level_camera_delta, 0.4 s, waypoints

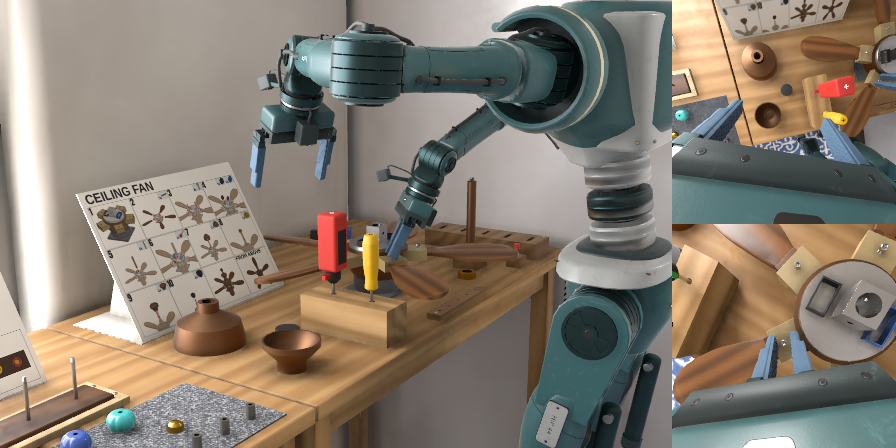R 111 469 1719, -43 90 -5, -9 1 100, 19. L -81 256 1425, -18 94 30, 86 0 51, 110. Base. Camera 1358, 0 23 97, 100 1 0

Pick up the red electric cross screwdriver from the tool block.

R483463480502482497500 L500500500500500500501 B500500500
